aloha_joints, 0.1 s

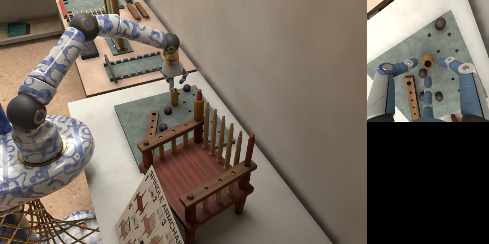R joints -44 60 -44 73 59 58 47, 631 248 148, 12 23 -97, 52 -85 -13, 47, tips 0 -31 146, 27 16 146, -28 16 146. Torso joints 590. Base. Camera 222 -918 1064, 26 68 -68, 93 -37 -1
[-0.760, 1.050, -0.769, 1.280, 1.027, 1.010, 0.813, 0.33, 0.000, -0.031, 0.146, 0.027, 0.016, 0.146, -0.028, 0.016, 0.146, 0.590, 0.000, 0.000, 0.000]

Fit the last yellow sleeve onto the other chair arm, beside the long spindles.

[-0.752, 1.067, -0.759, 1.269, 1.032, 1.001, 0.812, 0.33, 0.000, -0.032, 0.146, 0.027, 0.016, 0.146, -0.028, 0.016, 0.146, 0.589, 0.000, 0.000, 0.000]
